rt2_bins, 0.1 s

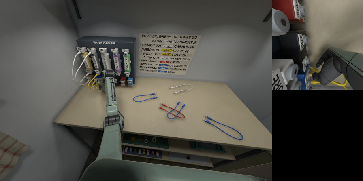R 432 -745 68, 76 -58 -28, -16 24 -96, 11, tips 20 35 148, 21 77 150, 8 53 83, -13 48 76. Base. Head -84 43. Camera 38 -83 626, 7 -73 -68, -100 -10 0

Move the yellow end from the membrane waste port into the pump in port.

0 129 127 128 128 128 128 223 128 128 128 128 128 128 128 128 128 128 128 128 128 128 128 128 128
